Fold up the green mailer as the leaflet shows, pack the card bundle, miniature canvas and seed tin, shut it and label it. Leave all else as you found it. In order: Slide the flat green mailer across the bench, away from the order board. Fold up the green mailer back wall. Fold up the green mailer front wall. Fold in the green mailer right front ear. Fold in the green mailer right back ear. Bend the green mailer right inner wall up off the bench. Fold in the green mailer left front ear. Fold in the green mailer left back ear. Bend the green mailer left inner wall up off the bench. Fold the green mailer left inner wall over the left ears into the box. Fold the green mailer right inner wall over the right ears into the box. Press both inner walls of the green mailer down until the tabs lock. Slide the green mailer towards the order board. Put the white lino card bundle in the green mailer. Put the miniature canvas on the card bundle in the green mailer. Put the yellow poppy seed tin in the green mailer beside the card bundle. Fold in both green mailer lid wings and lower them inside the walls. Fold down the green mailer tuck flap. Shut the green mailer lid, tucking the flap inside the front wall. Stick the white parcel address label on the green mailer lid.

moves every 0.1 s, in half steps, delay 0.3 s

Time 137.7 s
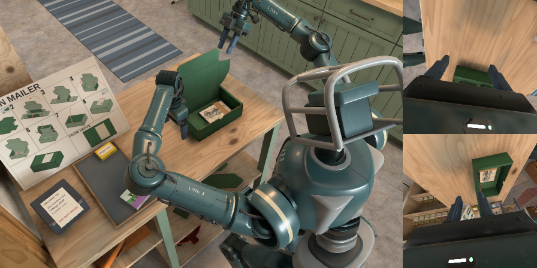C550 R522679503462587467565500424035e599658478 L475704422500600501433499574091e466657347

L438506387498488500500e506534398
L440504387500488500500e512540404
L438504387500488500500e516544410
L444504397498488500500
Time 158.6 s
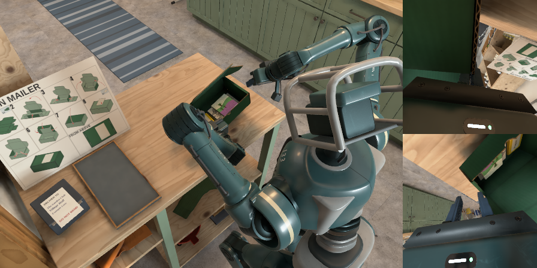C550 R548689467467582547408483465035e634640471 L492705444439497579421508439004e489644380

R460468487466556501500
R454474487470558501500
R446478487470560501500
R440484487472558501504
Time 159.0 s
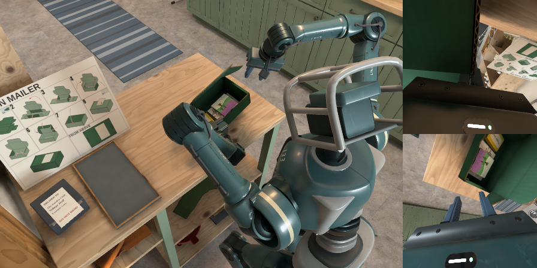C550 R545678463480594529403478506041e629636468 L492705444439497579421508439004e489644380

R420502488476556501500
R398518488480554498500
R384532489482550496503
R384538491484546496500
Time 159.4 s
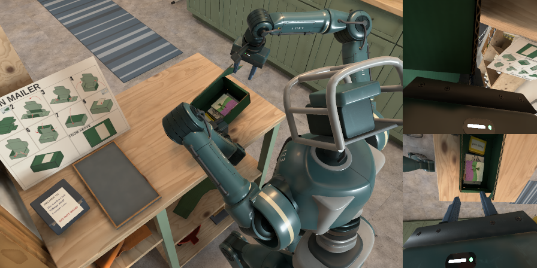C550 R534673460490598515415483550045e615632464 L492706444438498579421508439004e489645380

R418532498490530498500
R456524505
R482520508
R488520508500500498500
